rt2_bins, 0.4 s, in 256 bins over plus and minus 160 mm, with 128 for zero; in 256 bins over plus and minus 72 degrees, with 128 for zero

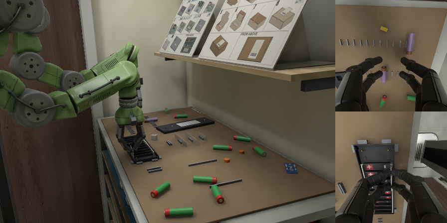R 361 -52 902, 0 9 -100, -100 0 0, 0, tips 18 -6 146, 18 6 146, -18 6 146, -18 -6 146. L 464 344 945, 0 0 -100, 0 100 0, 40, tips 18 28 147, 18 -27 147, -18 -27 147, -18 28 147. Base. Camera 184 -1042 1279, 29 92 -25, 95 -32 -5

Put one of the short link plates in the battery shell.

0 128 129 125 120 128 128 255 128 128 128 128 128 128 128 128 128 128 128 128 128 128 128 128 128 128 173 128 128 128 128 128 128 128 128 128 128 128 128 128 128 128
